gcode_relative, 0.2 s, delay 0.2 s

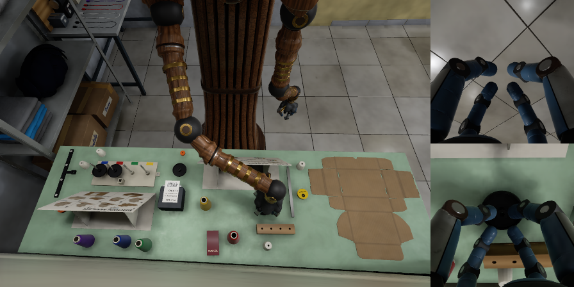R 644 192 808, -1 0 -100, 70 71 -1, 32, tips 0 -26 179, 26 0 179, 0 26 179, -26 0 178. L -178 442 425, 0 0 -100, 0 -100 0, 30, tips 0 24 178, 25 0 179, 0 -25 179, -25 0 179. Base. Camera 908 17 1975, -46 -7 -89, -6 100 -5

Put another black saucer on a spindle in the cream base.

T1 G91 G1 X0.1 Y-0.2 Z-7.7
T2 G91 G1 X0.0 Y0.0 Z0.0 A0.0 B0.0 C0.0 S30.2
